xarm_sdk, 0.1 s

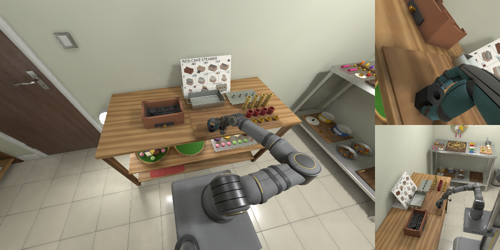R 479 -123 36, 7 4 -100, 86 50 8, 34, tips 13 15 105, 20 62 105, 6 62 105. Base. Camera 13 143 711, 61 -12 -79, -20 -98 0
arm.set_servo_cartesian([479.0, -122.8, 36.1, 175.2, -0.1, 120.3])
arm.set_gripper_position(357)
arm.move_thumb(12.9, 15.3, 104.5)
arm.move_index(19.8, 61.8, 105.3)
arm.move_middle(5.6, 61.8, 105.0)
base.move(0.0, 0.0, 0.0)

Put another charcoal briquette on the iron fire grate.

arm.set_servo_cartesian([480.1, -121.2, 60.9, 175.2, 0.0, 120.2])
arm.set_gripper_position(197)
arm.move_thumb(13.7, 25.9, 102.8)
arm.move_index(19.8, 55.8, 104.3)
arm.move_middle(5.5, 55.7, 104.2)
base.move(0.1, 0.1, 0.0)
